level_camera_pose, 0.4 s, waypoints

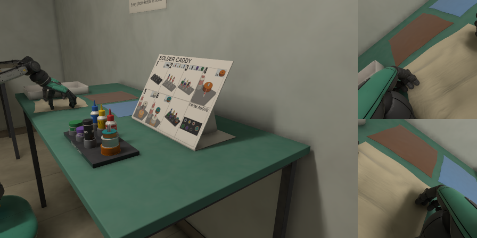R -569 319 1203, -4 99 9, 82 -2 57, 73, tips 15 5 124, 21 89 126, 4 96 125, -13 90 122, -28 91 108. L -676 319 1365, 7 100 -7, -86 2 -51, 73, tips 15 -1 124, 21 -89 126, 4 -89 125, -13 -90 122, -27 -91 108. Base. Camera 334, 0 30 95, 100 0 0
R358580551496599509582498557073t500500500i500500500m500500500r500500500l500500500 L331580591507600493414502449073t500500500i500500500m500500500r500500500l500500500 B500500500

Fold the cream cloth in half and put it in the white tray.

R358580551496599509582498557053t501516499i500493500m500494500r501497500l500498501 L331580591507600493414503448048t500482500i500509500m500506500r500507500l500506501
